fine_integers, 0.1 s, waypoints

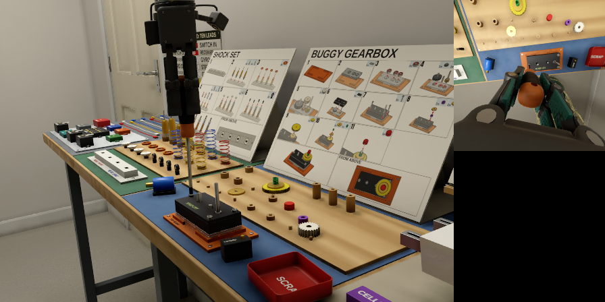R 728 -15 197, 0 0 -100, -67 -74 0, 30. Camera 213 -557 291, 73 64 -24, 65 -76 -6
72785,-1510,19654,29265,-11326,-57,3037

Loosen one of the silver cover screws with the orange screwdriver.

72848,-1543,19434,31415,-1345,64,2108
